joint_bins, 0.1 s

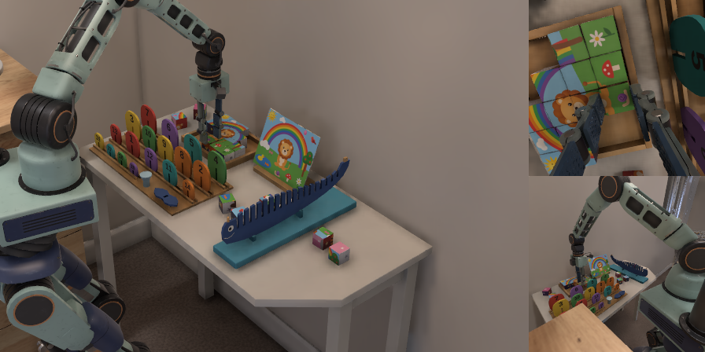R joints -38 50 -15 86 17 46 92, 530 258 64, 0 0 -100, -97 -24 0, 35. Torso joints 337. Base. Camera -292 -1671 1312, 38 74 -55, 89 -45 1

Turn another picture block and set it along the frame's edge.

128 128 128 128 128 128 128 83 128 128 128 128
